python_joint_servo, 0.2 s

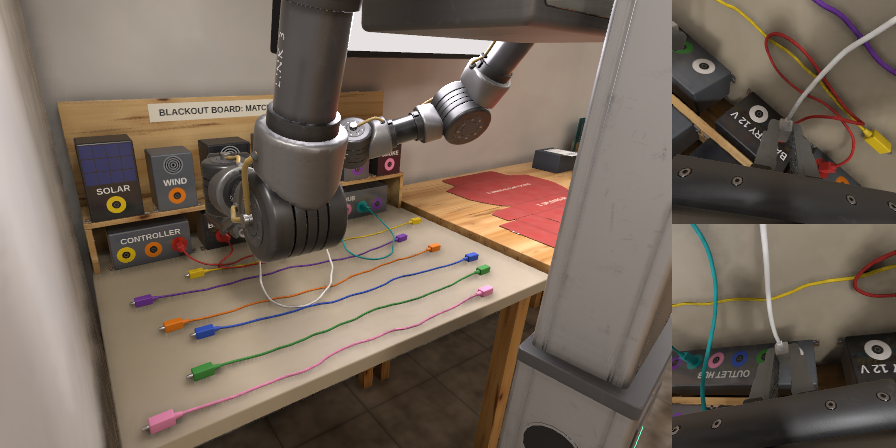R joints 33 8 -70 75 -5 -82 80, 541 -81 80, 47 -26 -84, 22 96 -17, 14. L joints 9 -1 -11 81 -21 -51 44, 565 95 81, 54 -33 -78, -7 90 -43, 14. Torso joints 918. Base. Camera -194 505 437, 68 -63 -38, -67 -74 2
right.servo_j([0.572, 0.138, -1.223, 1.301, -0.082, -1.437, 1.397])
right.gripper.move(0.014)
left.servo_j([0.155, -0.020, -0.186, 1.414, -0.370, -0.884, 0.760])
left.gripper.move(0.014)
torso.move(0.918)
base.move(0.000, 0.000, 0.000)

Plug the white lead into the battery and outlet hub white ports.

right.servo_j([0.579, 0.128, -1.251, 1.201, -0.074, -1.335, 1.392])
right.gripper.move(0.000)
left.servo_j([0.240, -0.031, -0.151, 1.204, -0.528, -0.746, 0.724])
left.gripper.move(0.000)
